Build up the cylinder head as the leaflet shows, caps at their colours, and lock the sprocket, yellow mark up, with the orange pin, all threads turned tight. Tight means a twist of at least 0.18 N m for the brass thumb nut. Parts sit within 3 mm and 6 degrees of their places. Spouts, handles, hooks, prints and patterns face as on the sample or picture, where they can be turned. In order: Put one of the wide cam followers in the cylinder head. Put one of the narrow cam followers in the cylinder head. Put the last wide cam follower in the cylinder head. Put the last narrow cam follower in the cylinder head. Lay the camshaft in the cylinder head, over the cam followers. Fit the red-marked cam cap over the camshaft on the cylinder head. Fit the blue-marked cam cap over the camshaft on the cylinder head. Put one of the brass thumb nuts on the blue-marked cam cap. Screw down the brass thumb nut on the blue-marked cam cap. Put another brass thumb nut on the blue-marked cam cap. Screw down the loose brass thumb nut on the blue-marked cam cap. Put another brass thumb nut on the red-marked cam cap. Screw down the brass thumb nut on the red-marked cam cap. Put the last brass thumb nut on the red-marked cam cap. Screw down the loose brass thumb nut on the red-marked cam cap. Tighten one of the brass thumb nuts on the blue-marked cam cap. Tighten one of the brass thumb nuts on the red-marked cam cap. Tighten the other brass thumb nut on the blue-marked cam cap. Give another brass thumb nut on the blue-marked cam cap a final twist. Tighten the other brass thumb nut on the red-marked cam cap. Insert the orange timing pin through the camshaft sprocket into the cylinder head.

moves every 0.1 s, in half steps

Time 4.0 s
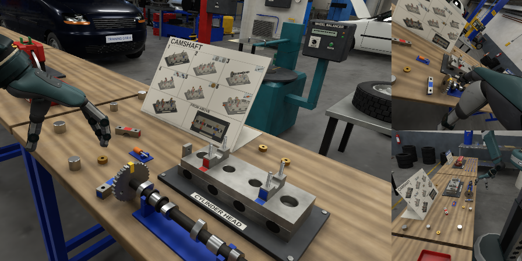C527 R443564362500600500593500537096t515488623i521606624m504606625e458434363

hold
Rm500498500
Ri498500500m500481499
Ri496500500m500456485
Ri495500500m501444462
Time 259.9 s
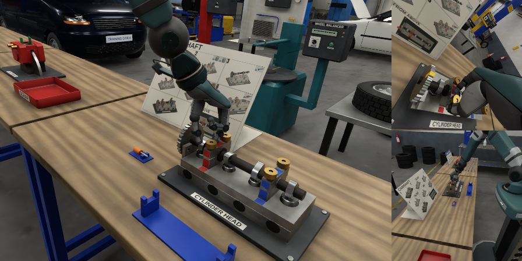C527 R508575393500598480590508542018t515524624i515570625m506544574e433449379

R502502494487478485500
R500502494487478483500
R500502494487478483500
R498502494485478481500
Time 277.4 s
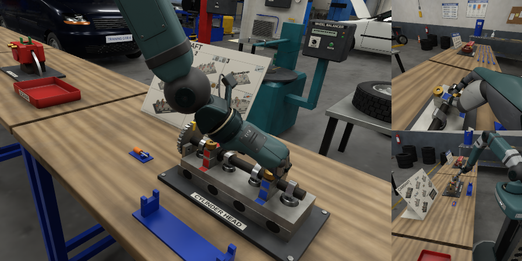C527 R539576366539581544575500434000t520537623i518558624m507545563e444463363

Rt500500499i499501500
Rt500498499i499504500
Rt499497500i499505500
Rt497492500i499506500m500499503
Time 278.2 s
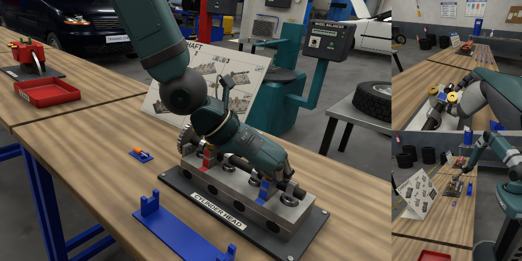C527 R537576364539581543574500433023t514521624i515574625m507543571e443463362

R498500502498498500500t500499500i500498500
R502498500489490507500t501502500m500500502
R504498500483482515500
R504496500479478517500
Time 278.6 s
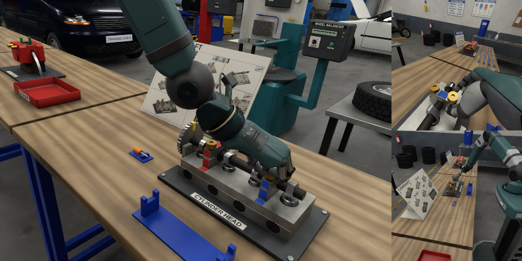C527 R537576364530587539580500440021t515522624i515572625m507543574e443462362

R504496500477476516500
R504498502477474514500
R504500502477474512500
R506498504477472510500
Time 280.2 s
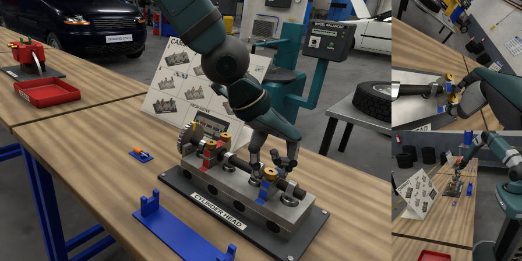C527 R538576364501600490600500509021t515522624i515572625m507543574e444463365

Rt500504500i500496500
hold
Ri500496500
Rt500504500i500496500
Ri500496500
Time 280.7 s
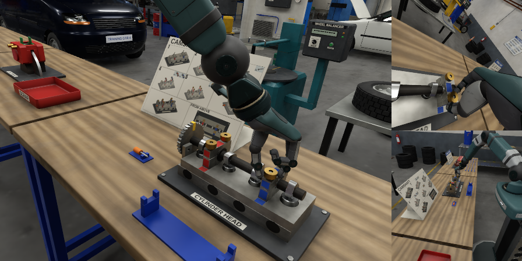C527 R538576364501600490600500509014t515526624i515567625m507543574e444463365

Rt500503500i500496500
Rt500504500i500501500
Ri500501500
Rt501505499i501493499
Rt501513496i502484496m500500498
R500500500502502500500m500500497
R500500498508512501500t502514496i502485496m500500497
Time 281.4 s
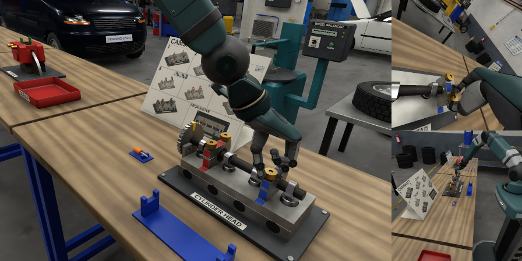C527 R538576364501600491600500509009t514530624i515565625m507543572e444463365

R500498496516524501500t502515496i502485495m500500497
R498498496522530499500i502484495m500500497
R498500496522530497500t503514496i502486496m500500497
R498500496522530497500t504515496i502485496m500500497
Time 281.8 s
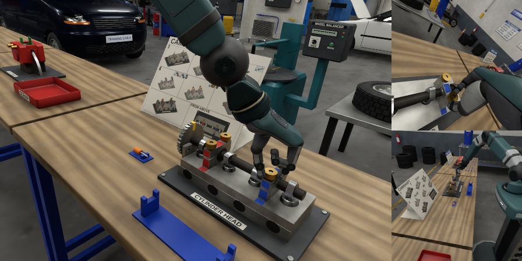C527 R538576364501600505599499489008t512530624i515564625m507543569e444463364

R498498496522530497500t505518494i503482494m500500497
R498500496522530495500t507521493i504479492m500500497
R496500496520530493500t508524492i504477491m500500497
R496500496521528491500t509526490i504474489
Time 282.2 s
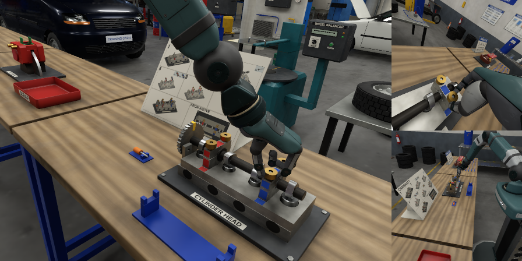C527 R537576364507598520595500467007t510531623i516563625m507543565e443463363

R496500498523528492500t510528488i504472487m500501498
R496500498523528490500
R496500500523528488500t511527489i501471486
R496500500523526486500t513526490i503471487m500501499
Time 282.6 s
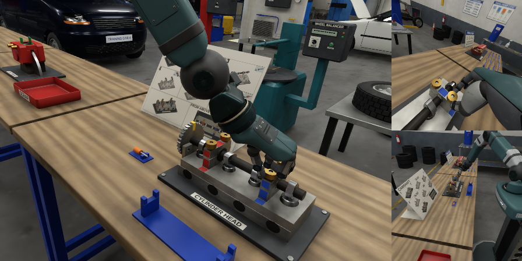C527 R537576364519592533586500449005t508534622i518563625m507544563e443462362

R496502498523524484500
R494502500523524482500t516525490
R494504500521522483500t518526489i505472487
R496504500513514489500
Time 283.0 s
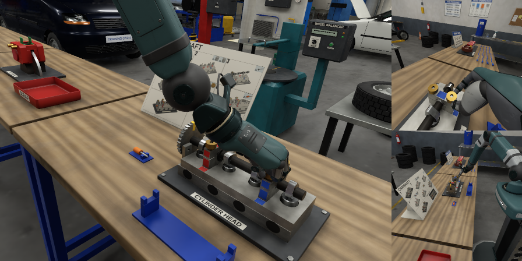C527 R536576363535584541577500436003t507536622i515563625m507545562e443462362

Rt509521491
R507498511500500498500
hold
Rt507513495i504481492
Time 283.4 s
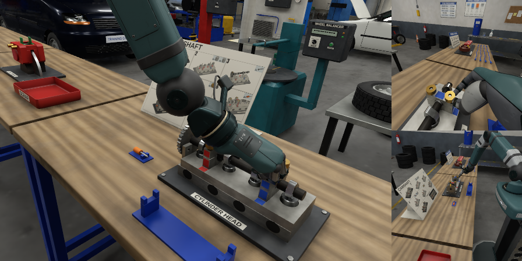C527 R536576362539581543574500433000t509541620i516560624m507545562e443462362

Rt503503499i501493498
Rt501497501i500501500
R507500511t501495501i499503500
R507500509t502494501i500504500
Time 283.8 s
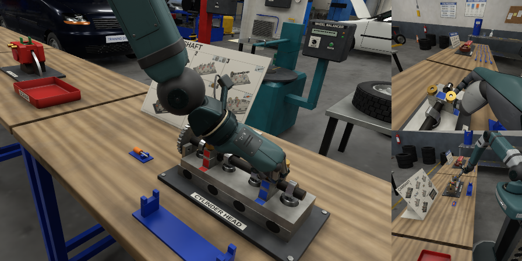C527 R536576363539581543574500433000t506539620i515564625m507545562e443462362

Rt506486503i500507500m500499505
Rt508483504i500508500m500499506
Rt510482504i500508500m499500507
R500500500500500500500t507487502i500506500m499500506
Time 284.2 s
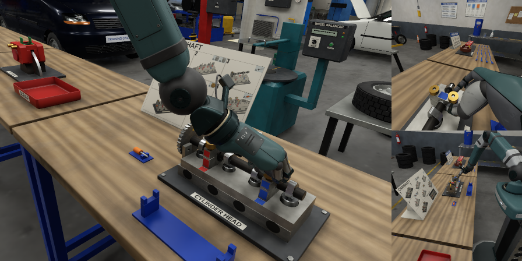C527 R537576364539581543574500433022t515521624i515573625m506544569e443463362

Rt502495501i500502501m500500505
R500496498t500501500i500499500m500499504
R498476498i500498500
R494454500498498502500t499503500
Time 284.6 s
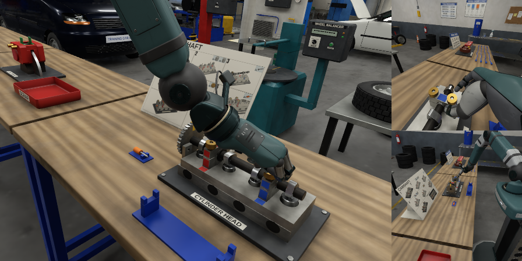C527 R537573363539581543574500433023t516520624i515573625m506543573e442461362

R489454515491488507500m500500501
R486468531483480513500
R487480539481474515500
R487488541481472515500
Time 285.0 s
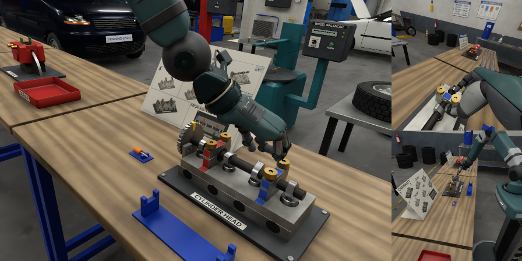C527 R534567368528588539582500443022t515521624i515573625m506543574e438454364

R485492541481472513500
R485494543481472511500
R485496543481470509500
R485498543482470507500
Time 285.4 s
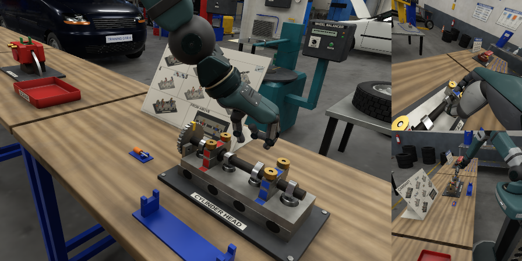C527 R530566376513595530592500461022t515521624i515573625m506543574e436452368

R483498543482470507500
R483500543482470507500
R483502545482470505500
R483504543484470503500
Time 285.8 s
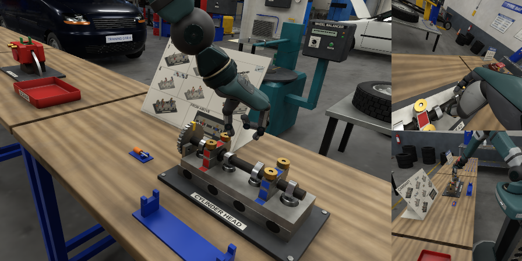C527 R526566386503599517599500486022t515521624i515573625m506543574e435451372

R481504543484470501500
R481506543482468501500
R481508543482468501500
R483512543484470499500
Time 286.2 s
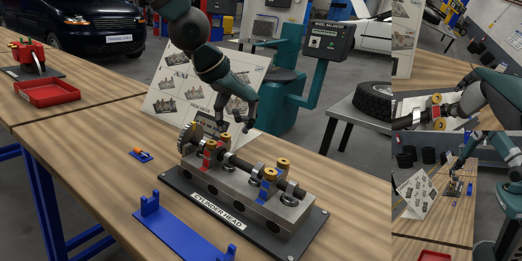C527 R521568394500600504600500509022t515521624i515573625m506543574e434450376

R483520541484472499500
R484528535486474497500
R488534523492482497500
R495534510
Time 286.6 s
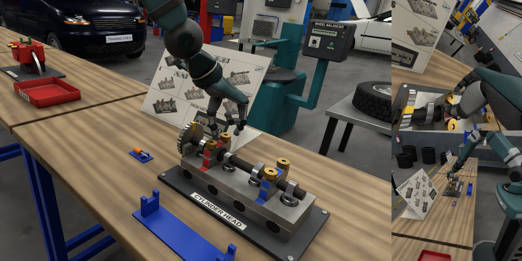C527 R519574399502600496597500524022t515521624i515573625m506543574e436453380

R500522504
R500506502500500500500
hold
hold
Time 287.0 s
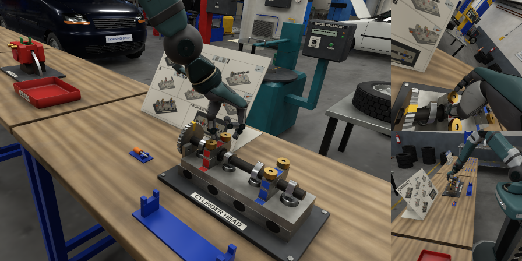C527 R519576400501600496597500525022t515521624i515573625m506543574e437454381

Rt500504500i500497500
hold
Rt500504500i500497500
Rt500504500i500497500
Rt500504500i500497500
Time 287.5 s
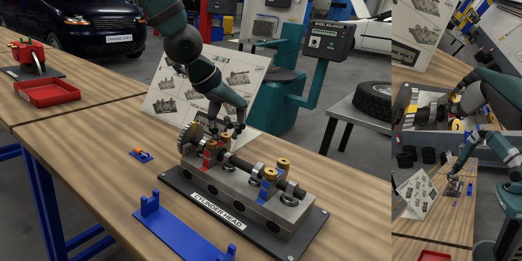C527 R519576400501600496597500525015t515526624i515570625m506543574e437454381

Rt500504500i500497500
Rt500504500i500497500
Rt500504500i500497500
Rt500499500i500497500
Rt500504499
Rt501516495i502486496m500500498
Rt503528490i504476491m500500497
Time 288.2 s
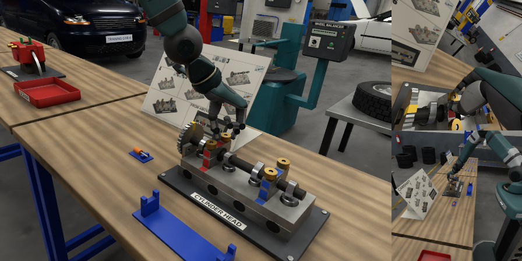C527 R519576400501600496597500525009t515530624i516565625m506543573e437454381

R500500500502502500500t503530488i504473489m500500497
R502500498510514503500i504473489m500500497
R502498498518526503500t504529488m500500497
R502498494522530503500m500500497
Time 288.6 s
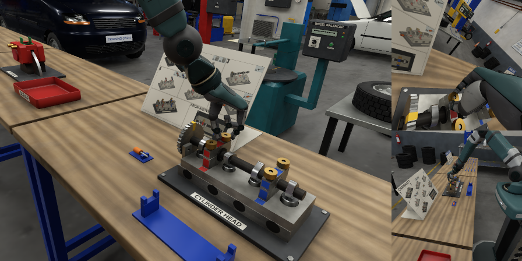C527 R519576400500600504599500513008t511531624i515564625m506543569e437454380

R501500492522532501500t508530488m500500497
R501500492524532502500
R499500490524532500500m500500497
R499500490524532498500
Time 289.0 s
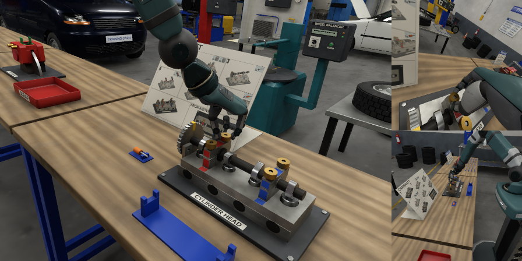C527 R519576400502598521599500490007t508532623i516564625m506544566e437454379

R499502490524532496500t513529488m500500497
R497502490524530496500
R496502494524530494500t515529488m500501498
R498502498527528492500
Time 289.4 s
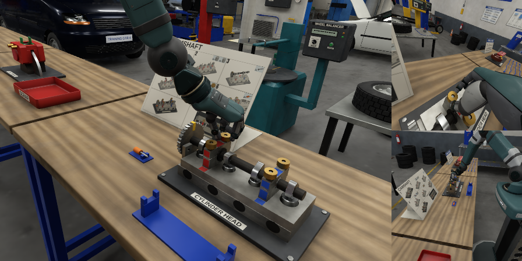C527 R518576399512592537595500468006t509533623i516564625m506544564e437454378

R498502498527528490500
R498504498527526488500
R498504498525522486500
R500504498517514491500
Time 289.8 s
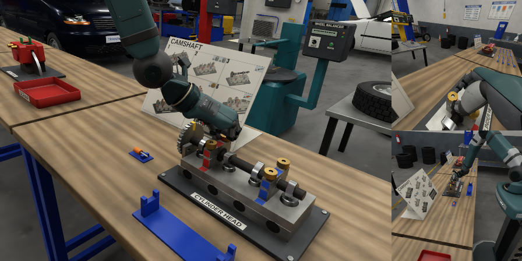C527 R518576399527582550588500452007t511533623i516565625m506545563e438456378

Rt516528488m500501499
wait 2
R502500500t506515495i501486495
Rt499500500i500500501m500499501
Rt498498500i500502500
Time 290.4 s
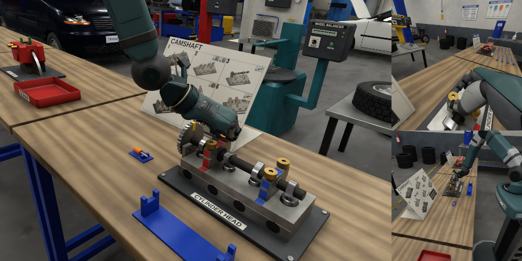C527 R518576399528581551587500451009t512532624i516565625m506545562e438456378

Rt500496500i501504500
Rt501493500i500505499m500499503
Rt503492500i500506500m500500506
Rt503495500i499502500m500500506
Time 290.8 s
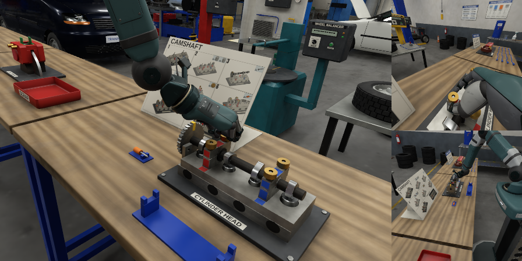C527 R518576399528581551587500451017t513525624i516571625m506544566e439456378

Rm500500506
Rm500500505
Rm500499504
Rt500500501m500500502
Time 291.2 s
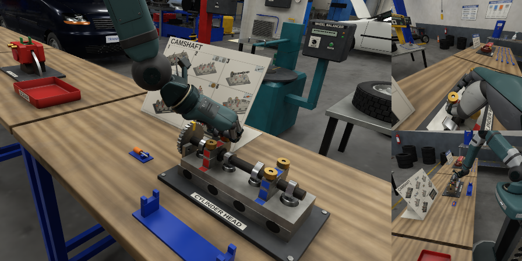C527 R518576399528581551587500451019t515523624i515571625m507543573e439456378

Rm500500502
hold
R500500500496496502500
R502498502485488507500
R504496502477480510500
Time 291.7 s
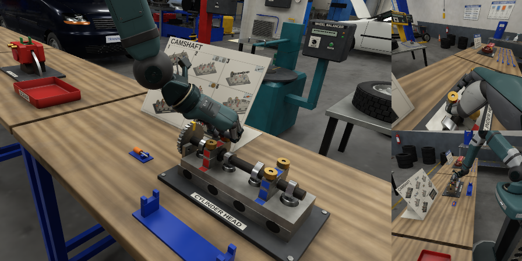C527 R518576399525584548589500455019t515523625i515571625m507544574e438456378

R504496502475478510500
R504498504477478510500
R504498504477478508500
R502498504478476506500
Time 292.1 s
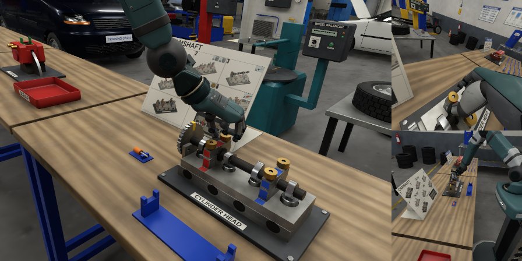C527 R519576399512592537595500468019t515523625i515571625m507544574e437454378

R502498504478474505500
R504498504478474505500
R502498504480474505500
R502498504484480503500
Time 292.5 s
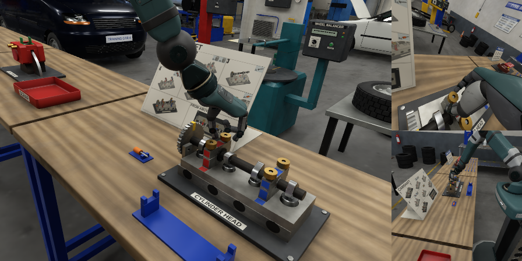C527 R519576399502598521599500489019t515523625i515571625m507544574e437454379

hold
R500500500498498500500
hold
Rt501506500i500496500
hold
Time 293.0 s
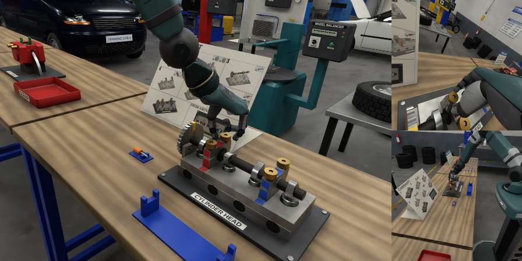C527 R519576399501598518600500493018t515524625i515570625m507544574e437454379

Rt500506500
Rt500505500i500496500
R500500500t500500499i500496500
hold
Rt500508498i500495499
Rt501520494i502485495m500500497
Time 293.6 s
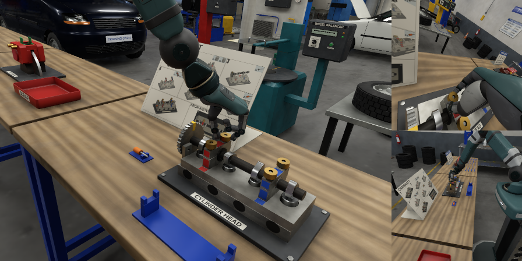C527 R519576399501598518600500493012t515528624i515565625m507544574e437454379

Rt503531489i504475490
Rt503531487i505472488m500500497
R500500500504506498500m500500497
R500500498512516497500t502530488m500500497
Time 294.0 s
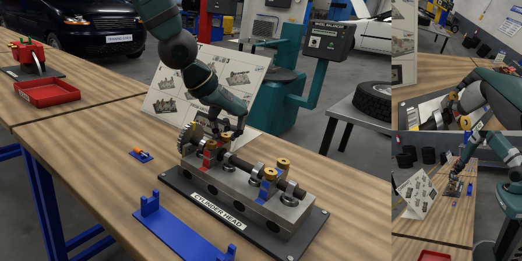C527 R519576399502598521600500490008t516531624i515564625m507544570e437454379

R500500496518524497500m500500497
R498500496520526497500m500500497
R498500496522526496500
R498502496522526494500m500500497
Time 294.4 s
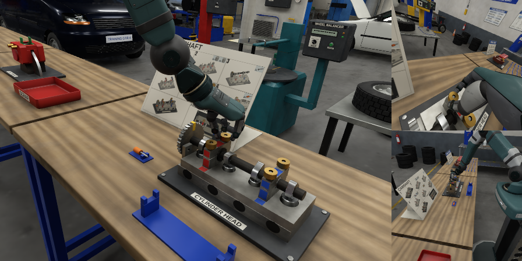C527 R519576399509594533597500474008t513531624i515564625m507544567e437454379

R496502496523524492500
R496502494523524492500t507529488m500500497
R496504494523522490500
R496504494525522488500
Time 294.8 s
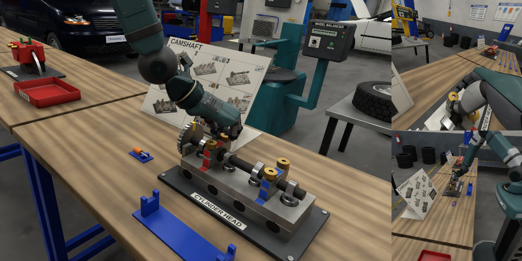C527 R518576399523585547590500456007t511532623i516564625m507544564e438455378

R498504496519516491500m500501498
R498502496508508497500
R500502496502502498500
Rt510528489
